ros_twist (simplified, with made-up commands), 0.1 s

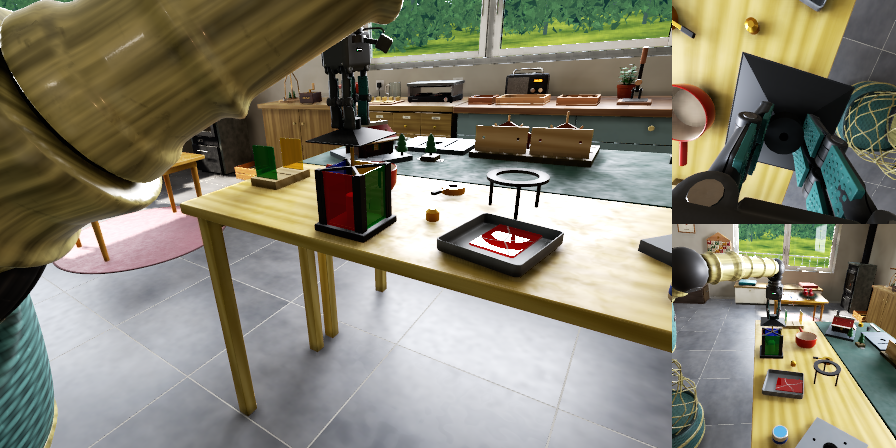R 694 -292 229, 0 0 -100, -96 27 0, 34. Camera -37 -575 334, 84 38 -38, 38 -92 -7

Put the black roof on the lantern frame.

twist: {linear: {x: 0.002, y: -0.001, z: -0.018}, angular: {x: 0.00, y: 0.00, z: 0.00}}
gripper: {position: 0.000}
